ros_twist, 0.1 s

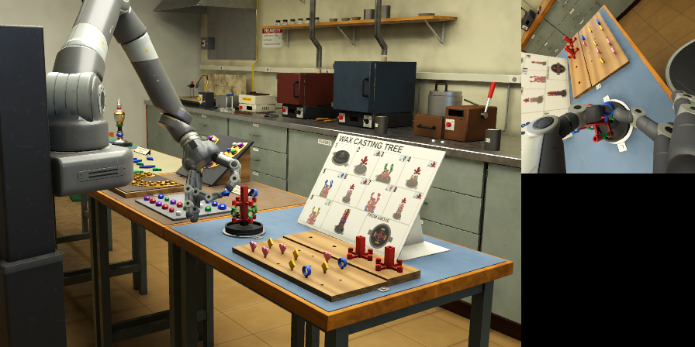R 510 4 107, 4 -73 -68, -67 48 -56, 16, tips 0 -21 158, 30 110 168, 0 18 159, -30 113 166. Base. Camera -616 -1223 480, 71 68 -19, 70 -72 1

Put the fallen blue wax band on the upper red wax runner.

twist: {linear: {x: 0.038, y: 0.010, z: 0.028}, angular: {x: -0.46, y: 0.39, z: 0.35}}
gripper: {position: 0.012}
thumb: {thumb_x: 0.000, thumb_y: 0.000, thumb_z: 0.000}
index: {index_x: 0.000, index_y: 0.000, index_z: 0.000}
middle: {middle_x: 0.000, middle_y: 0.000, middle_z: 0.000}
ring: {ring_x: 0.000, ring_y: 0.000, ring_z: 0.000}
cmd_vel: {linear: {x: 0.000, y: 0.000}, angular: {z: 0.00}}
